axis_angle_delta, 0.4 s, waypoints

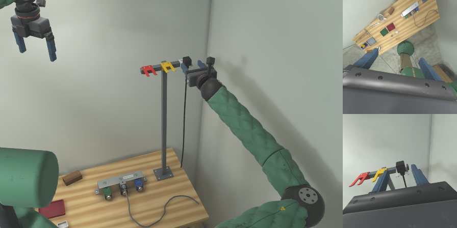R 978 -58 1467, 72 69 -7, 69 -72 0, 60. L 562 312 1650, 0 0 -100, 0 -100 0, 110. Camera -249 -514 2298, 70 31 -64, 41 -91 1

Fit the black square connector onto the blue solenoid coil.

right position: 3.3 3.1 -0.7; rotation: 0.67 -0.64 0.39 4.4
left position: -0.1 0.1 0.0; rotation: 0.27 -0.96 0.09 0.1
